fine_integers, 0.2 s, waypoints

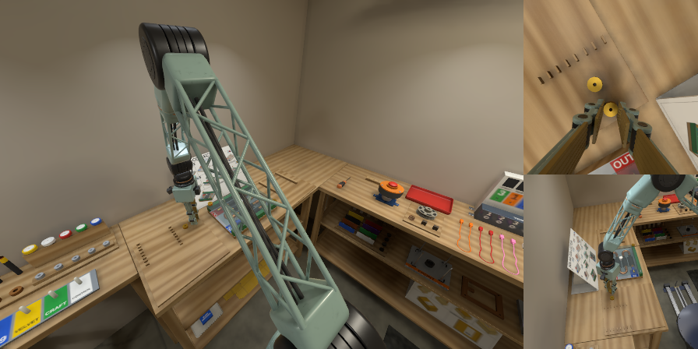R 793 -91 39, 1 0 -100, 76 -65 0, 26. Base. Camera 43 147 759, 60 -60 -53, -71 -71 0
79286,-9078,3860,28487,13183,79,2635,0,0,0

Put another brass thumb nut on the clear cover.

79286,-9078,5760,28371,13431,79,0,0,2,0
